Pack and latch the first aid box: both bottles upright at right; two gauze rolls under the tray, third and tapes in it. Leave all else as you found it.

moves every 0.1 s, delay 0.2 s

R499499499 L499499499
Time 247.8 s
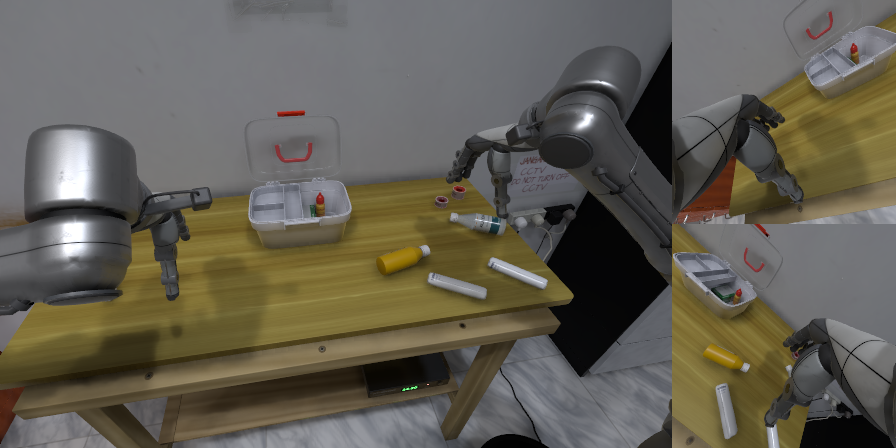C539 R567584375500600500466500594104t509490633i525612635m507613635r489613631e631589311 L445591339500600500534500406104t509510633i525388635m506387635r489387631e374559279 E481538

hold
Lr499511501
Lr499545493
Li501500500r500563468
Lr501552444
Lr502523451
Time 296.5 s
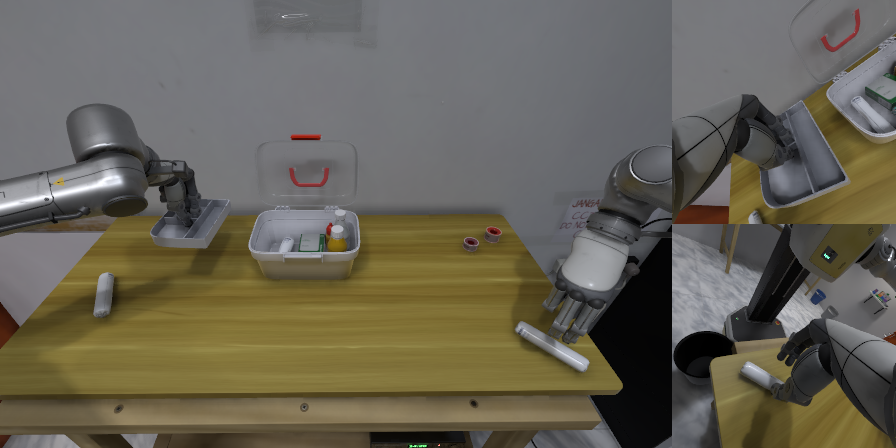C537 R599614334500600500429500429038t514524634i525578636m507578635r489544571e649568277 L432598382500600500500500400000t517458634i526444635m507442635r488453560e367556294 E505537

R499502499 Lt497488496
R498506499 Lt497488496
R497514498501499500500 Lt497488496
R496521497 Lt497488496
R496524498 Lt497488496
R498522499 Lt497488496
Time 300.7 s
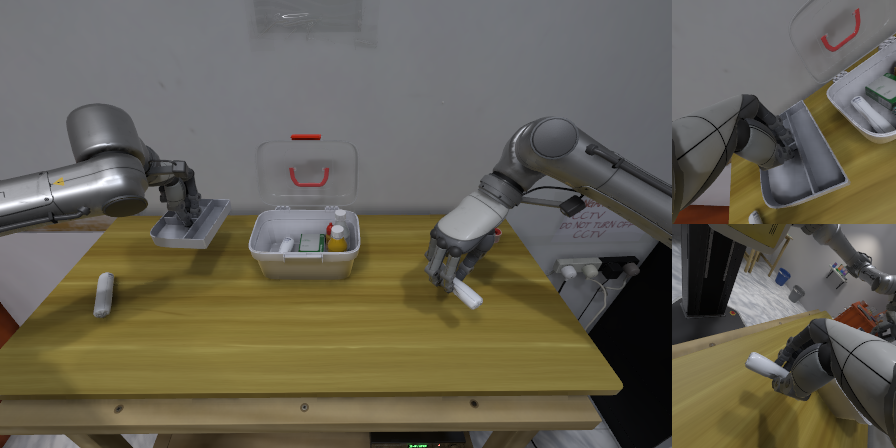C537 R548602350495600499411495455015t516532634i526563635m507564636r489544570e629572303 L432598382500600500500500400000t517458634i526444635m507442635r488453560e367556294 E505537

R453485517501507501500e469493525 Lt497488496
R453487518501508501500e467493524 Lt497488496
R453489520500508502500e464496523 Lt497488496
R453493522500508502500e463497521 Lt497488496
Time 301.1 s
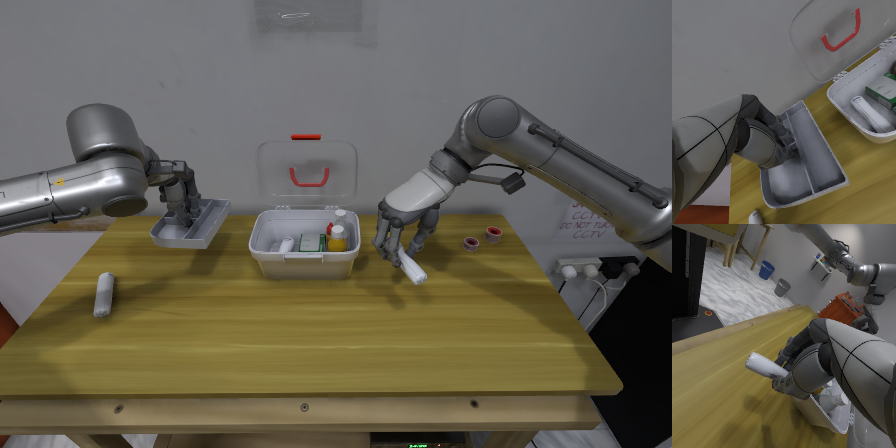C537 R527596357494600499406494465015t516533635i526563635m507564636r489544570e615569314 L432598382500600500500500400000t517458634i526444635m507442635r488453560e367556294 E505537

R454497524501508502500e461497520 Lt497488495
R455500526501508502500e458498519 Lt497488495
R456503527501508502500e458499516 Lt497488496
R457506529501508502500 Lt497488496
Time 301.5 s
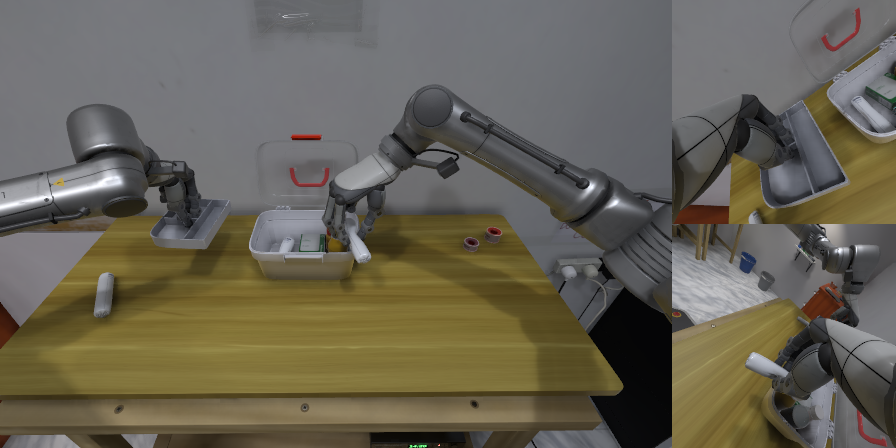C537 R507594368492600499403492476015t516533635i526563635m507564636r489544570e599567322 L432598381500600500500500400000t517458634i526444635m507442635r488453560e367556294 E505537

R459507529500508502500 Lt497488496
R460507528500508501500 Lt497488496
R463507526501508501500 Lt497488496
R469505522501508501500 Lt497488496
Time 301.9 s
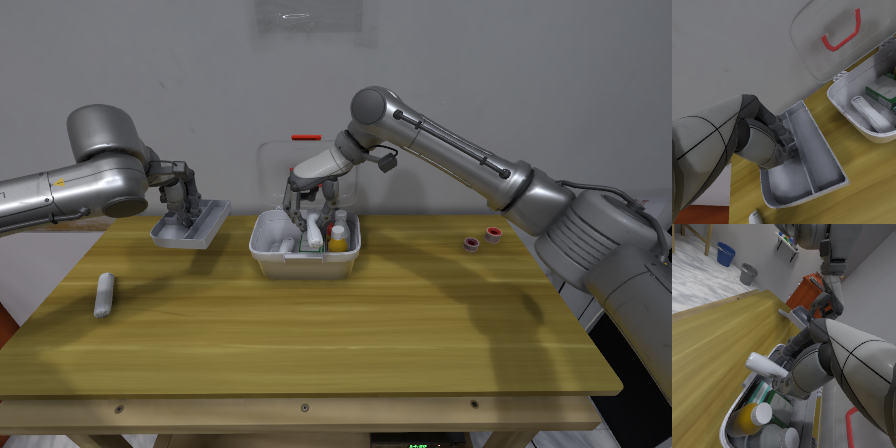C537 R488597380490599498401490488015t516533635i526563635m507564636r489544570e579566327 L432598381500600500500500400000t517458634i526444635m507442635r488453560e367556294 E505537

R477504517501507502500 Lt497488496
R485503511501505501500 Lt497488496
R492502507501504501500 Lt497488495
Lt497488495
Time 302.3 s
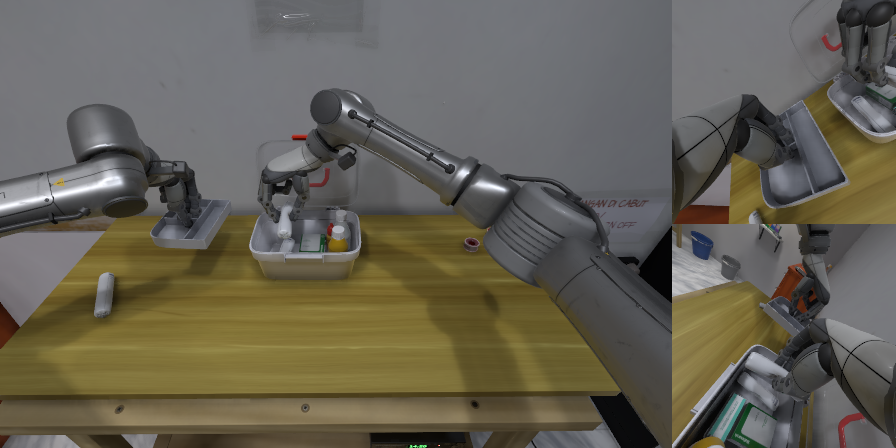C537 R477599388488599499401488497015t516533635i526563635m507564636r489544570e566565328 L432598381500600500500500400000t517458634i526444635m507442635r488453560e368556294 E505537

Lt497488496
Lt497488496
Lt497488496
Lt497488496
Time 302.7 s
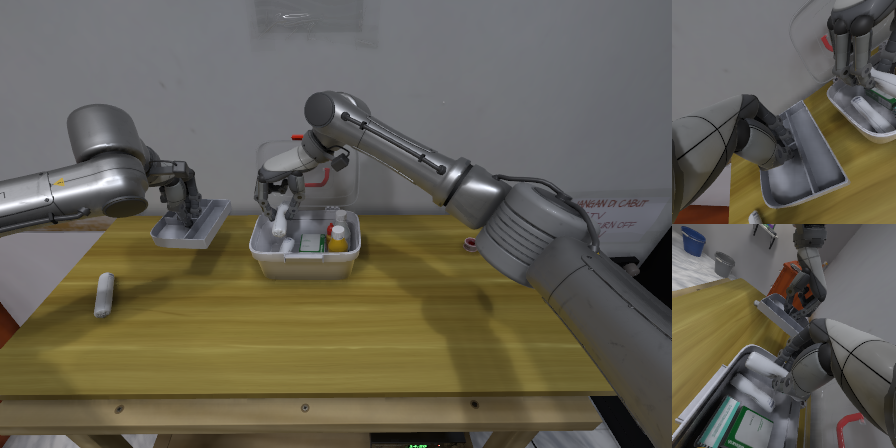C537 R476600389488599500401488499015t516533635i526563635m507564636r489544570e565565328 L432598381500600500500500400000t517458634i526444635m507442635r488453560e367556294 E505537

Lt497488496
Lt497488496
R502498498 Lt497488496
Lt497488496
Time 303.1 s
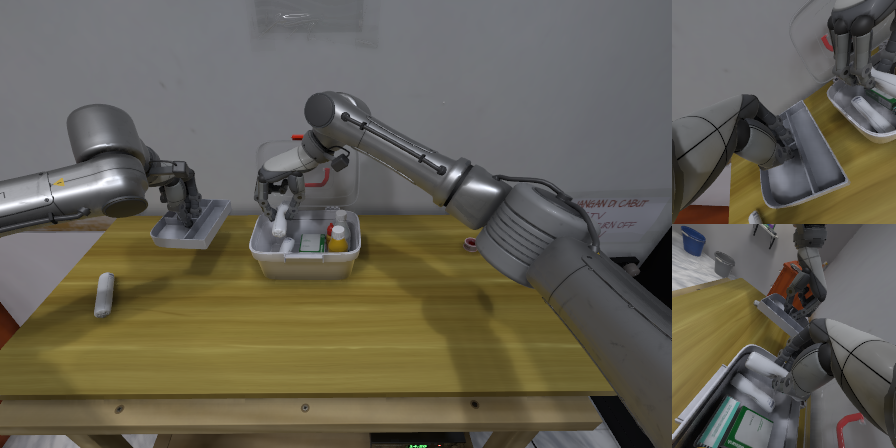C537 R476600389488599500401488499015t516533635i526563635m507564636r489544570e565565328 L432598381500600500500500400000t517458634i526444635m507442635r488453560e368556294 E505537

Lt497488495
Lt497488495
Lt497488496
Lt497488496
Lt497488496
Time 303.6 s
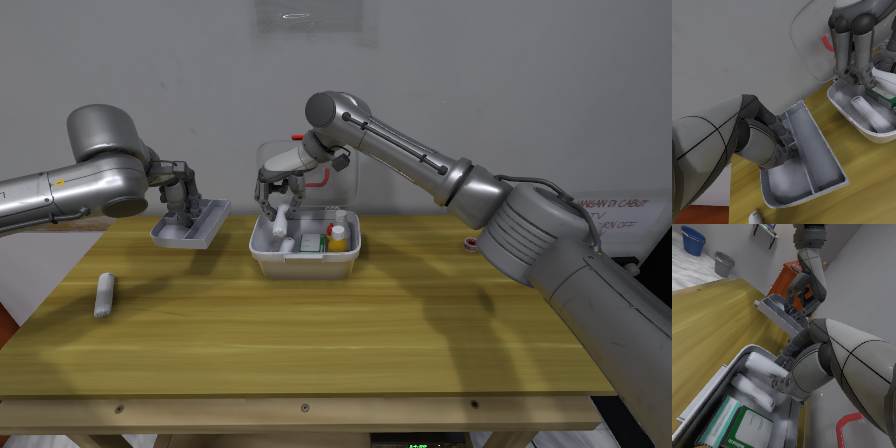C537 R476600389488599500401488499015t516533635i526563635m507564636r489544570e566565328 L432598381500600500500500400000t517458634i526444635m507442635r488453560e367556294 E505537

Lt497488496
Lt497488496
Lt497488496
Lt497488496
Lt497488496
Lt497488495
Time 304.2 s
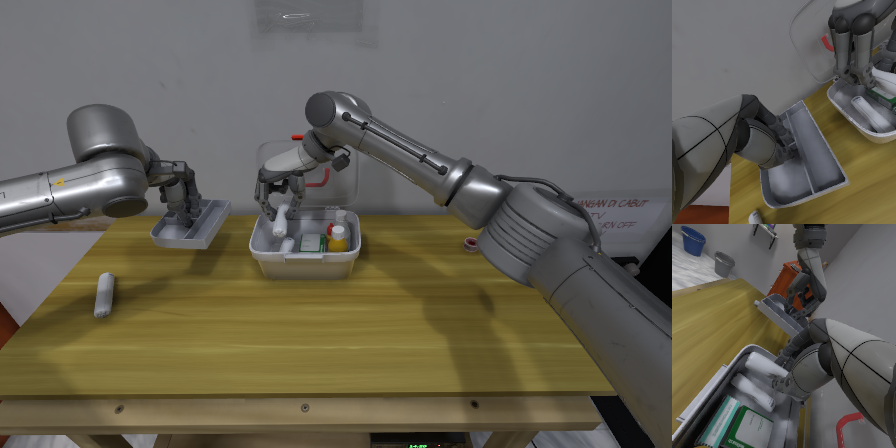C537 R476600389488599500401488499015t516533635i526563635m507564636r489544570e566565328 L432598381500600500500500400000t517458634i526444635m507442635r488453560e367556294 E505537

Lt497488495
Lt497488496
Lt497488496
Lt497488496
Lt497488496
Lt497488496
Lt497488496
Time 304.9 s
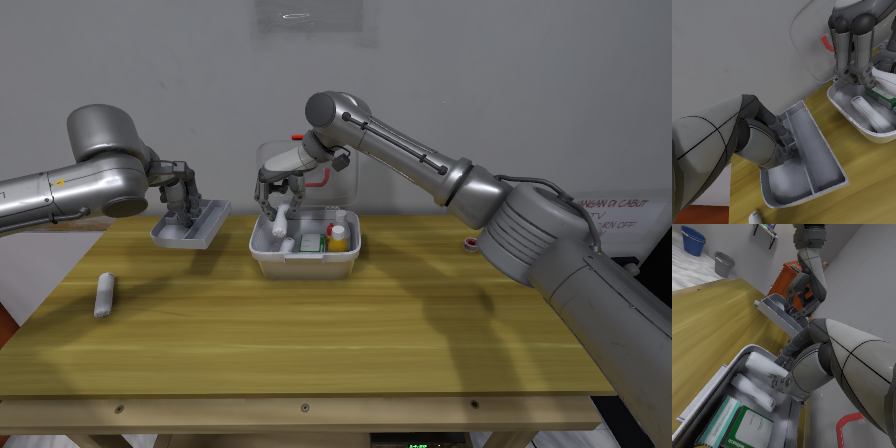C537 R476600389488599500401488499015t516533635i526563635m507564636r489544570e566565328 L432598381500600500500500400000t517458634i526444635m507442635r488453560e367556294 E505537

Lt497488496
Lt497488496
Lt497488496
Lt497488496
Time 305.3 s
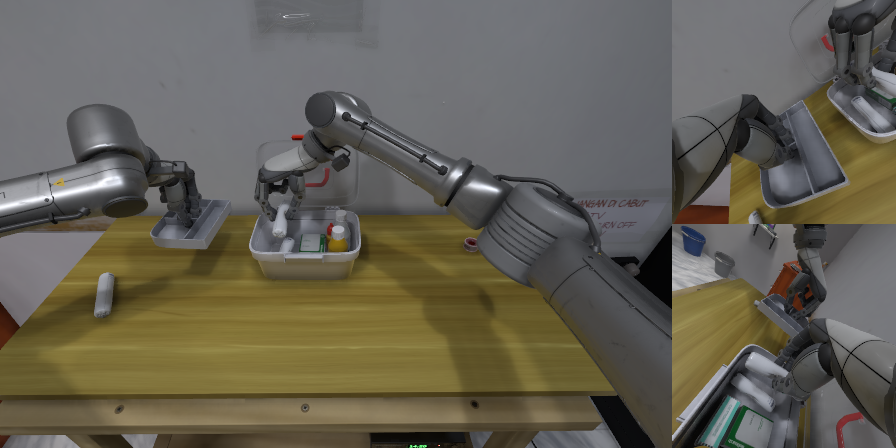C537 R476600389488599500401488499015t516533635i526563635m507564636r489544570e566565328 L432598381500600500500500400000t517458634i526444635m507442635r488453560e367556294 E505537

Lt497488495
Lt497488495
Lt497488496
Lt497488496
Lt497488496
Lt497488496
Lt497488496
Lt497488496
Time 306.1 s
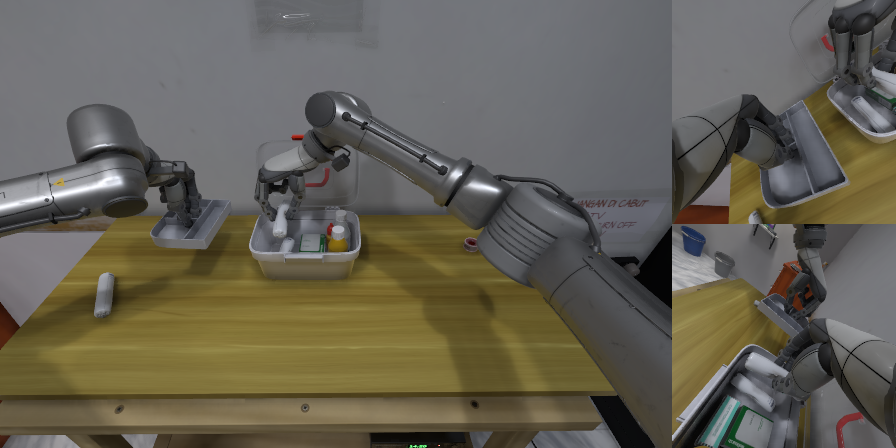C537 R476600389488599500401488499015t516533635i526563635m507564636r489544570e566565328 L432598381500600500500500400000t517458634i526444635m507442635r488453560e367556294 E505537

R501501499 Lt497488496
R502506499 Lt497488496
R502513499 Lt497488496
R501522499e497511498 Lt497488496
R499529499e496513497 Lt497488495
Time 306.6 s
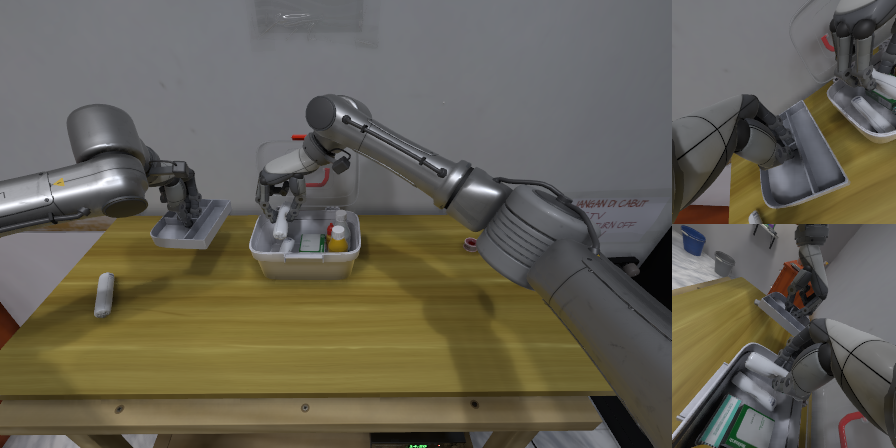C537 R476602389488599500401488499015t516533635i526563635m507564636r489544570e566566328 L432598381500600500500500400000t517458634i526444635m507442635r488453560e368556294 E505537

R498530499 Lt497488495
R498528498 Lt497488496
R499522498 Lt497488496
R500516499 Lt497488496
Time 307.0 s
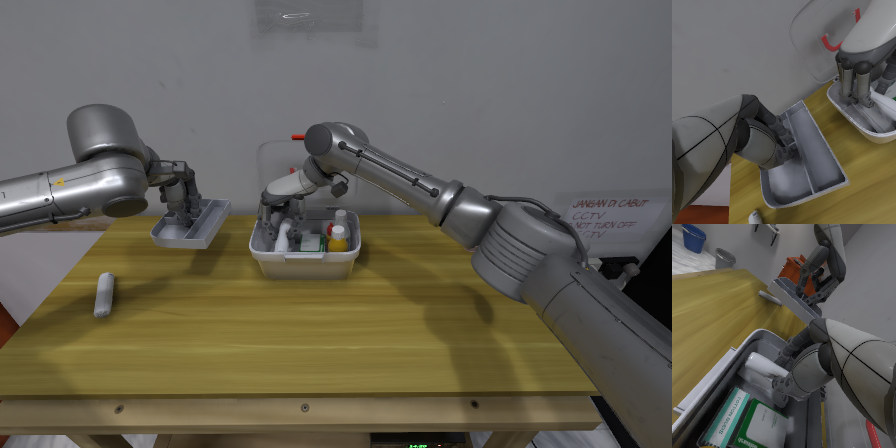C537 R475614389488599499401488499015t516533635i526563635m507564636r489544570e565571328 L432598381500600500500500400000t517458634i526444635m507442635r488453560e368556294 E505537

R500510499501500500500 Lt497488496
R500506498 Lt497488496
R501502498t500500499i500502500m500502499 Lt497488496
Rt500498500i500506500m500505500r500500501 Lt497488496
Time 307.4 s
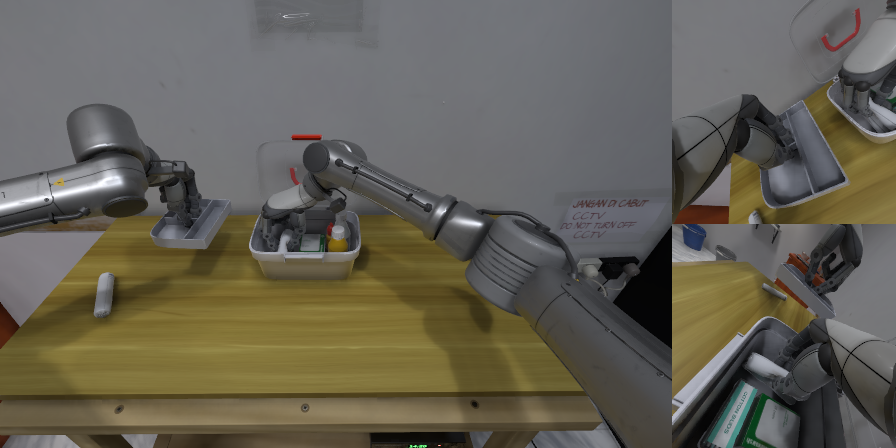C537 R475621389488599500401488499015t516533635i526563635m507564636r489544570e564576326 L432598381500600500500500400000t517458634i526444635m507442635r488453560e368556294 E505537

Rt500498500i500508500m500507500 Lt497488496
Rt500498500 Lt497488496
Lt497488496
Lt497488495
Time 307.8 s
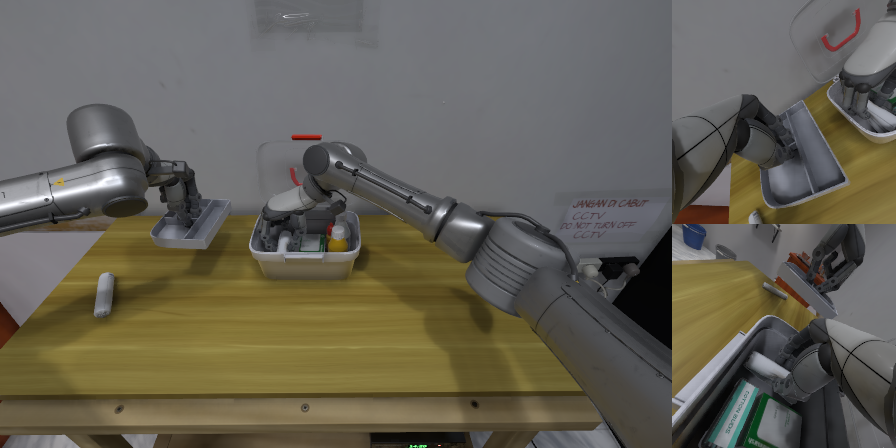C537 R475621389488599500401488499023t515531634i526570635m507570635r489544571e564576326 L432598381500600500500500400000t517458634i526444635m507442635r488453560e368556294 E505537

Rm499501500 Lt497488495
Lt497488496
Lt497488496
Rm500502500 Lt497488496
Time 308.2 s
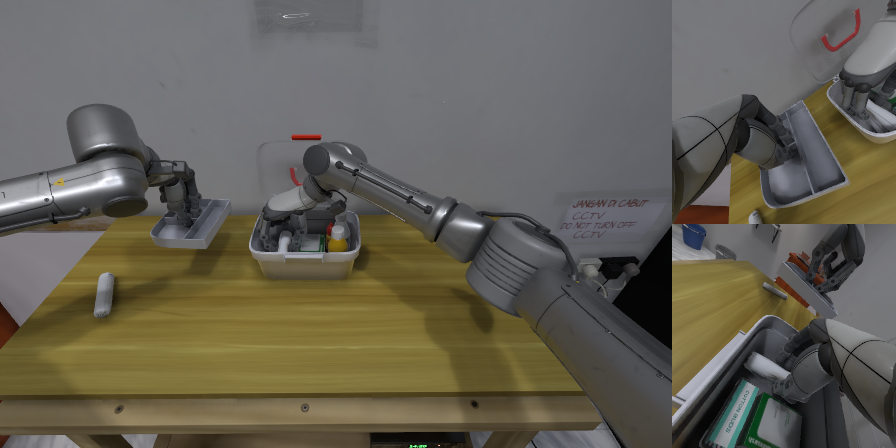C537 R475621389488599500401488499025t515530634i526571635m507570635r489544571e564576326 L432598381500600500500500400000t517458634i526444635m507442635r488453560e367556294 E505537

Lt497488496
Lt497488496
R501496499 Lt497488496
R502489499 Lt497488496
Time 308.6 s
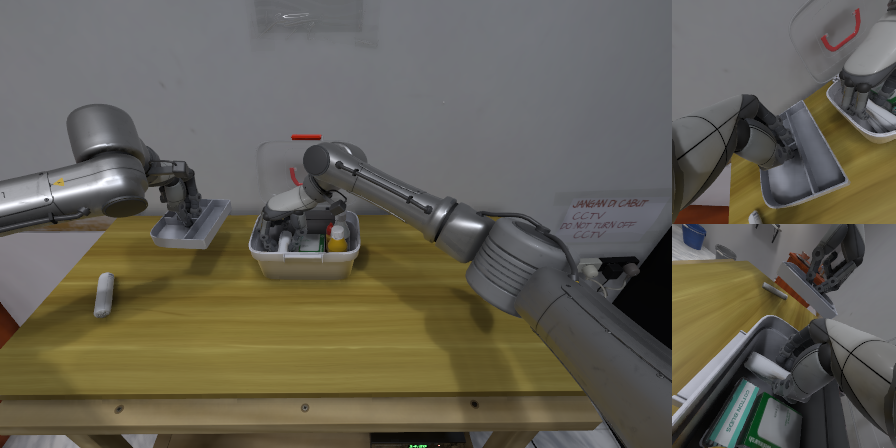C537 R475621389488599500401488499025t515530634i526571635m506571635r489544571e564576326 L432598381500600500500500400000t517458634i526444635m507442635r488453560e367556294 E505537

R503479498 L503499499t497488496
R505465498 L510498500t497488496
R510455499t499497500i500503500m500503500 L520498502501499500500t497488496
R521452500t499493500i500507500m500506500e513473505 L534498505501498500500t497488495
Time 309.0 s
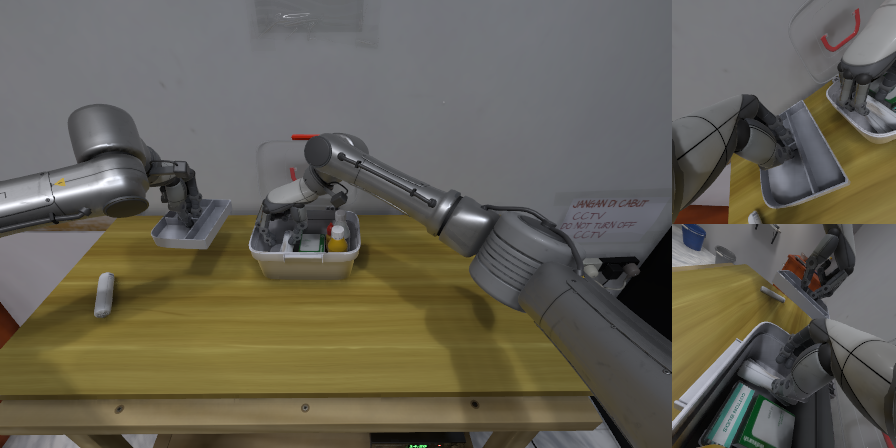C537 R476615389488599500401488499026t515530634i526571635m507572635r489544571e565574327 L433598381500600500500500400000t517458634i526444635m507442635r488453560e368556294 E505537

R531456502499501500500t498491500i500509500m500509500 L545499507501498501500t497488495
R542463503499503499500t499492500i500508500m500508500 L552499508501498501500t497488496
R548473504499504498500t499495500 L553499508501498501500t497488496
R553485504499505498500 L552499508501498500500t497488496
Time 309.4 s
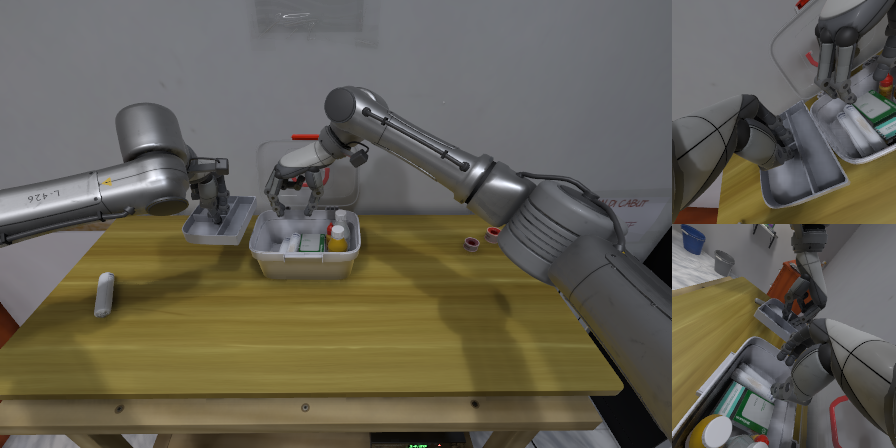C537 R488594390489599500401489501043t514521634i526581635m507581635r489544571e576563328 L451598385500600501503501400000t517458634i526444635m507442635r488453560e379562308 E505537

R555496505499505499500 L547501507502498500500t497488496e539507530
R556504505499505498500 L539506505502498500500t497488496e532508522
R555509504499504498500 L527510503501498500500t497488496e524509515
R554513504499505498500e530505489 L514510501t497488496i497507497
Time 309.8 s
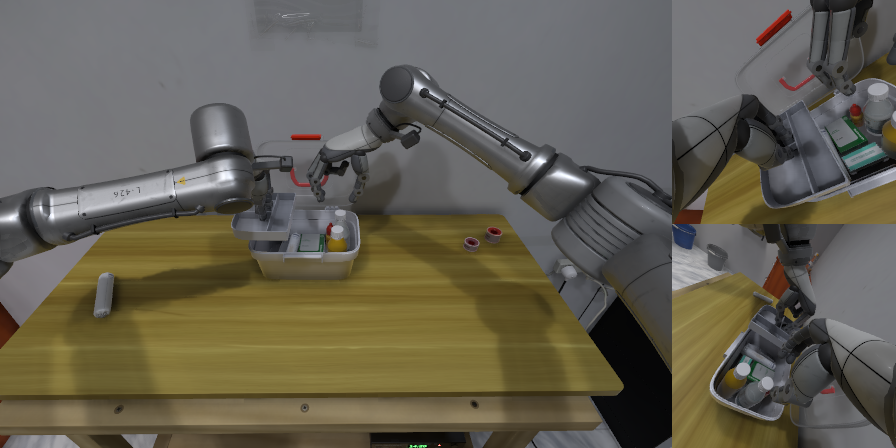C537 R508591393490600500401490508048t513519634i526582635m507583635r489544571e588562326 L469599388499600502506502400000t517458634i526444635m507442635r488453560e391565319 E505537

R554514505500505498500e528504489 L505507499501499500500t497488496
R554513505500505498500 L501503499t497488496
R554514504499505498500 Lt497488496i499508497
R554514505499505498500 Lt497488496
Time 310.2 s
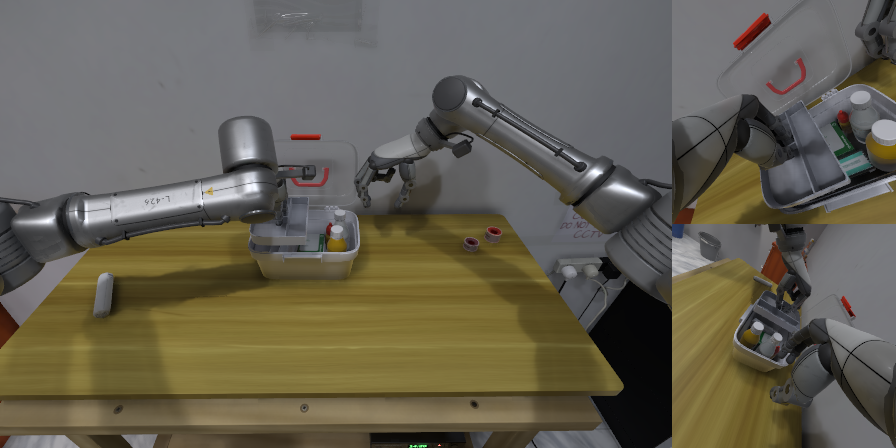C537 R535598396493600500402493516048t513519634i526582635m507583635r489544571e605565319 L475603389499600503508503400000t517458634i525444635m507442635r488453560e397568323 E505537

R554515505500504498500 Lt497488496
R554514504500504498500 Lt497488495
R553513504500505498500e514500492 Lt497487495
R551513504500505497500e511498493 Lt497488495
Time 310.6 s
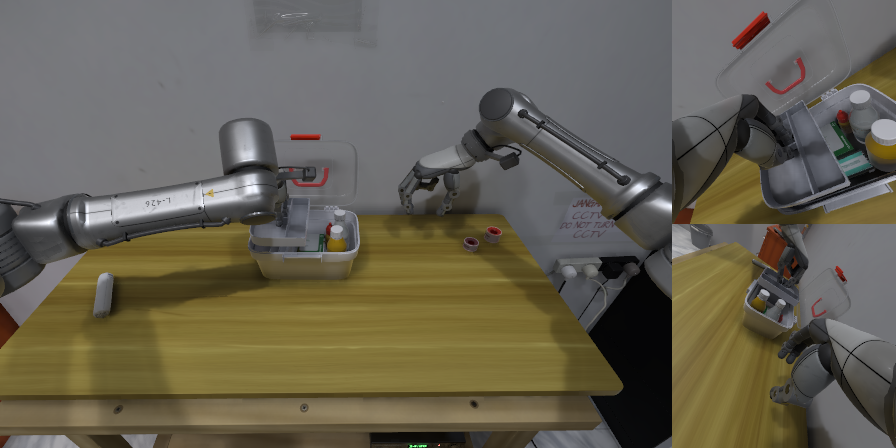C537 R558604398496600500403496523048t513519634i526582635m507583635r489544571e614567314 L474603389499600503508503400000t517458634i526444635m507442635r488453560e397568323 E505537

R547512504500505497500 Lt497488496
R540510503500505498500 Lt497488496
R530507502500505498500 Lt497488496
R519504501 Lt497487496
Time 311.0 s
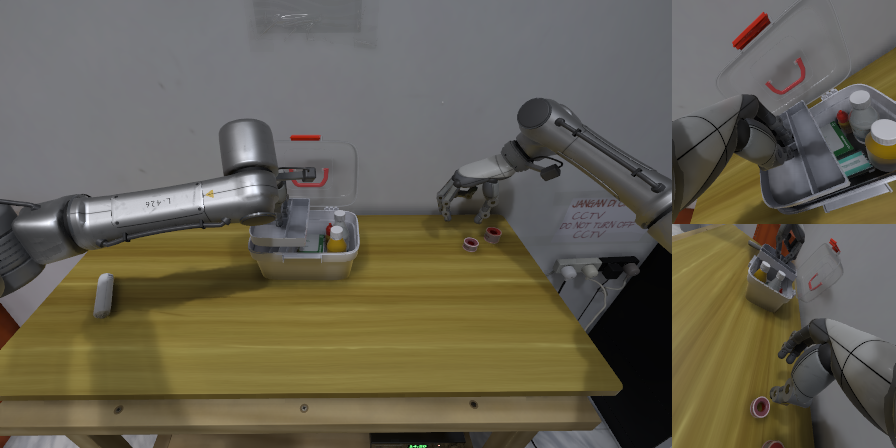C537 R579610401498600500405499530048t513519634i526582635m507583635r489544571e620568311 L474603389499600503508503400000t517458634i526445635m507442635r488453560e397568323 E505537

R511502500500502499500 Lt497487495
Lt497487495
Lt497488495
Lt497488496
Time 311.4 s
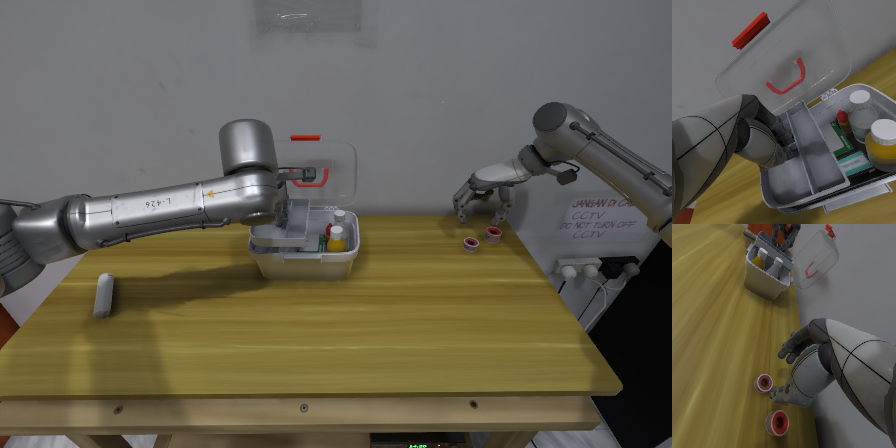C537 R585612401500600500406500533048t513519634i526582635m507583635r489544571e621568310 L474603389499600503508503400000t517458634i526444635m507442635r488453560e397568323 E505537

Lt497488496
Lt497488496
Lt497487496
R499499499 L498499499t497487495
R498499499 Lt497487495
Lt497488495
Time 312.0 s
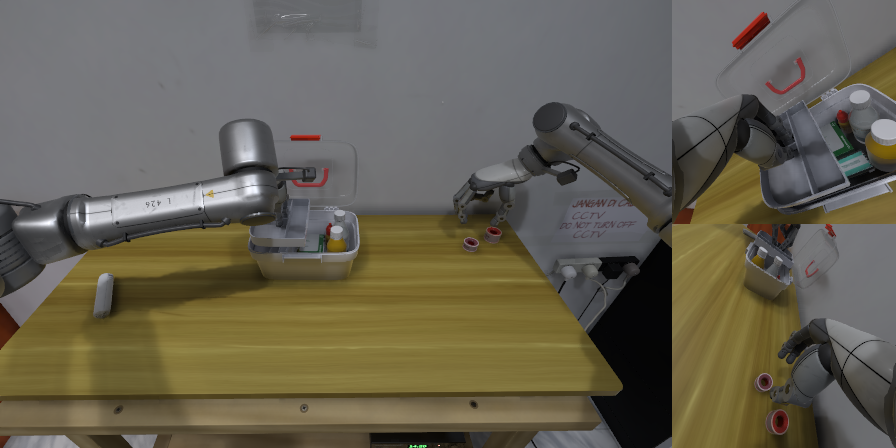C537 R585612401500600500406500533048t513519634i526582635m507583635r489544571e621568310 L474603389499600503508503400000t517458634i526444635m507442635r488453560e397568323 E505537

Lt497488496
Lt497488496
Lt497487496
L499502498t497487496
L499506498t497487495
L499510499500500501500t497488495
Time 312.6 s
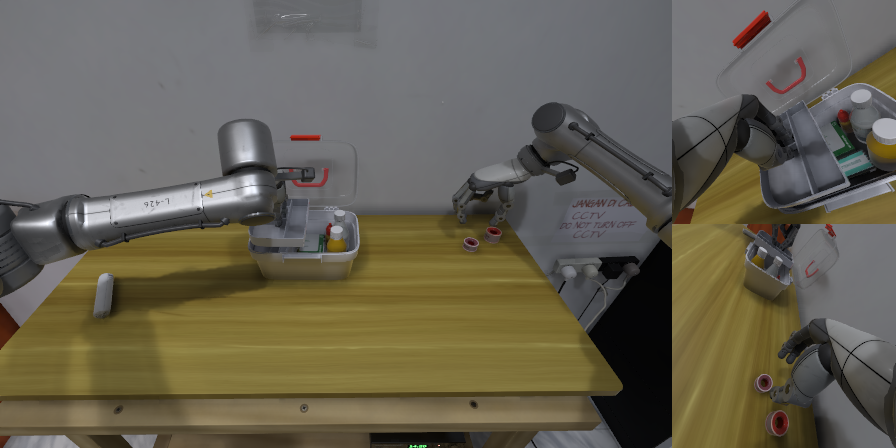C537 R585612401500600500406500533048t513519634i526582635m507583635r489544571e621568310 L474603389499600503508503400000t517458634i526444635m507442635r488453560e397568322 E505537

L499512499t497488495
L500512499t497488496
L500512499t497487496
L500510499t497487496
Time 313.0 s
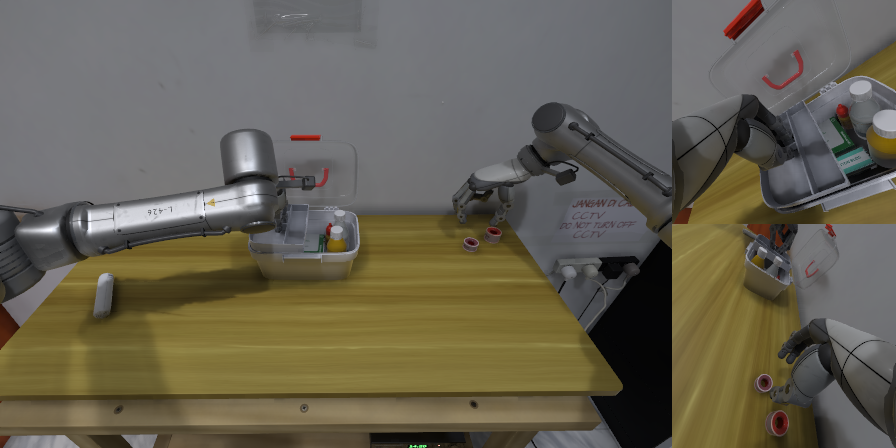C537 R585612401500600500406500533048t513519634i526582635m507583635r489544571e621568310 L474608389498600503508503400000t517458634i526444635m507442635r488453560e397571322 E505537

L500507499t497487495
L500503499t497487495
L499502499t497488495
Lt497488496
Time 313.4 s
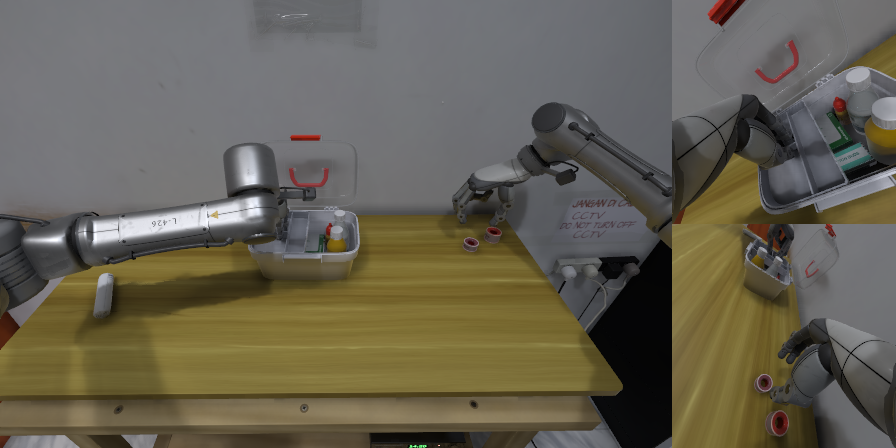C537 R585612401500600500406500533048t513519634i526582635m507583635r489544571e621568310 L474612389498600503508503400000t517458634i526444635m507442635r488453560e397573322 E505537

Lt497488496
L500499499t497488496
Lt497488496
Lt497487496
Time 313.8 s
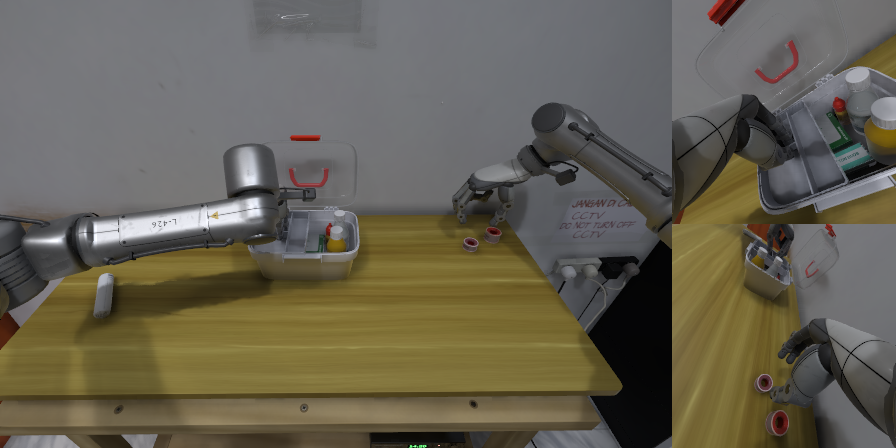C537 R585612402500600500406500533048t513519634i526582635m507583635r489544571e620568310 L474612389498600503508503400000t517458634i526444635m507442635r488453560e397573322 E505537

Lt497487496
L499500499t497488496i498507497
Lt499494498i499503499m500502499
Lt500501500i499500500m500501500
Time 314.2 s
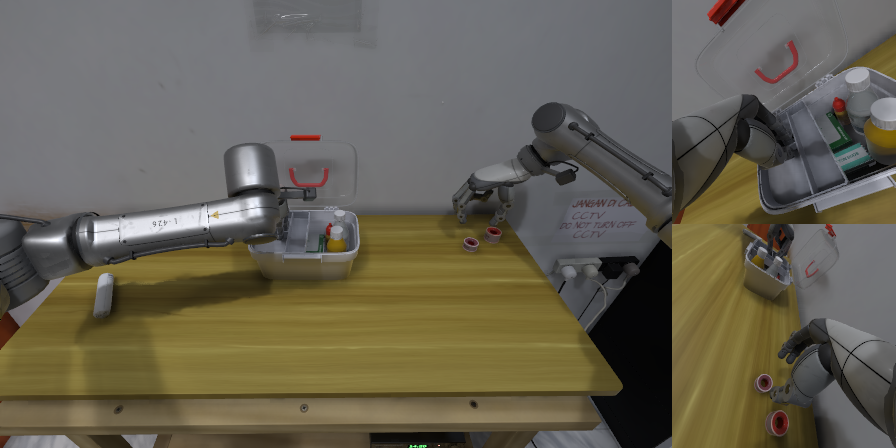C537 R585612401500600500406500533048t513519634i526582635m507583635r489544571e621568310 L474612389498600503508503400000t517458634i526444635m507442635r488453560e397573322 E505537

Li500499500m500499500
Lt500501500
Lt500501500i500499500m500499500
Lt500502500i500498500m500498500
Lt499505500i500496500m500496500
Lt499506500
Lt499506500
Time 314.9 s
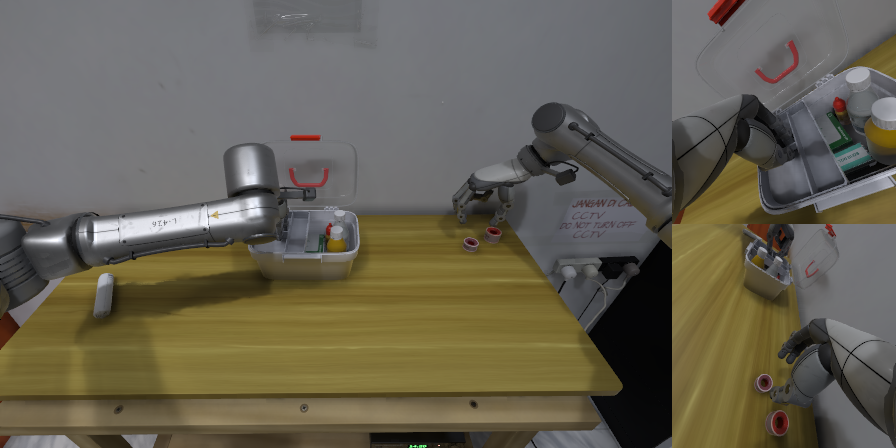C537 R585612401500600500406500533048t513519634i526582635m507583635r489544571e620568310 L474612389498600503508503400003t517459634i526442635m507440635r488453560e397573322 E505537

hold
hold
hold
L500498499
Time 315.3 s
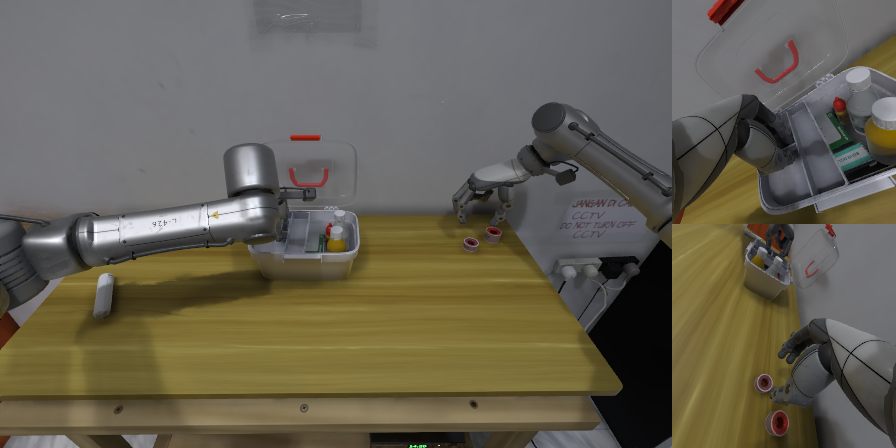C537 R585612401500600500406500533048t513519634i526582635m507583635r489544571e620568310 L474612389498600503508503400010t516464633i526439635m507437635r488453560e397573322 E505537

L499494499
L498488499t500501501i500499500r500501501
L495481498t500498501i500497500m500499500r500502505
L491479496t500500501i500495500m500496500r501503507
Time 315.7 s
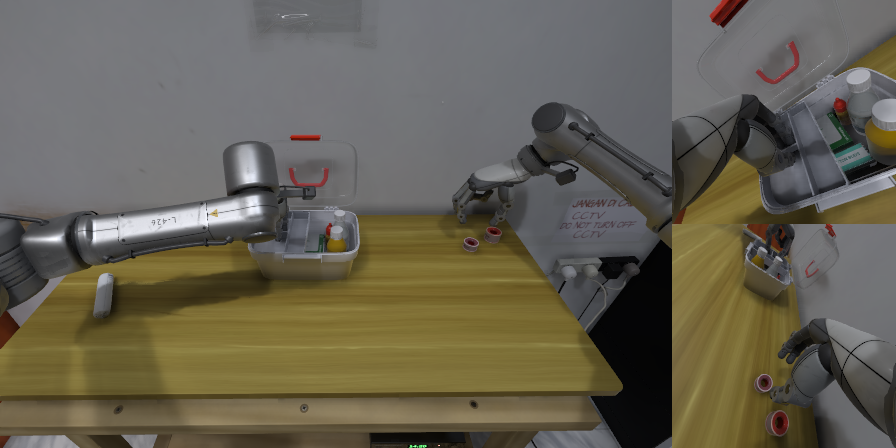C537 R585612401500600500406500533048t513519634i526582635m507583635r489544571e621568310 L473610389498600503508503400012t516466634i526439635m507437635r488453560e397572322 E505537

L478486492500503500500t499504500i500492500m500493500r501503507
L465495488500506500500t499508499i500490500m500491500r500501505
L457501486500511500500t498510499i500489500m500489500r500500504
L455504485499516500500e457489462
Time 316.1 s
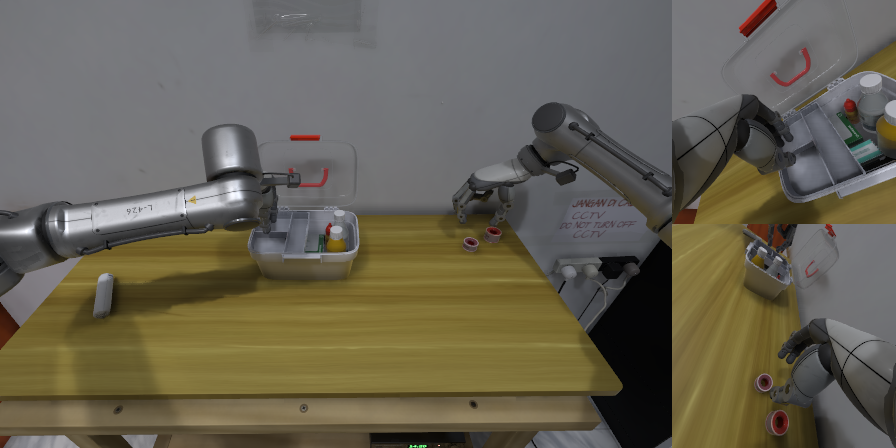C537 R585612401500600500406500533048t513519634i526582635m507583635r489544571e620568310 L464604386498600504504504400023t515469634i526430635m507430635r489457569e388568316 E505537

L455506485499518500500e459485459
L455505485499518500500e462483457
L455506485499518500500e467481457
L455505486499518500500
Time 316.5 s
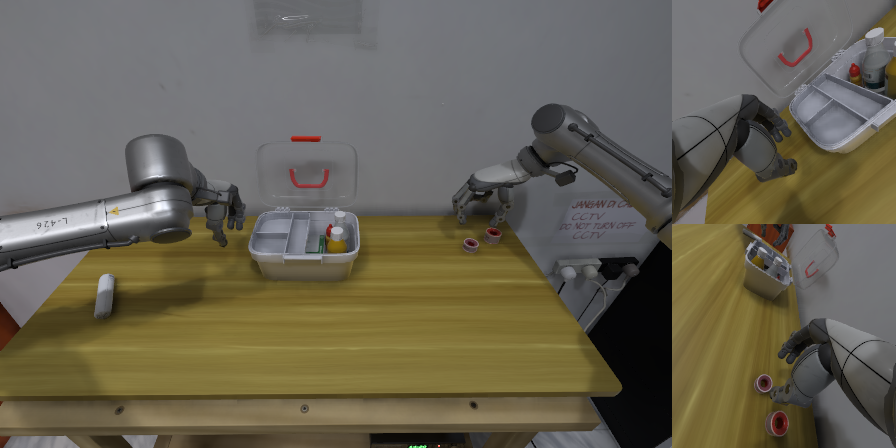C537 R585612401500600500406500533048t513519634i526582635m507583635r489544571e621568310 L448607381498600503482503402037t514476634i526423635m507422635r489456571e374564303 E505537

L455505486499518500500
L455506486499519500500
L456505486499519499500
L456505485499518500500
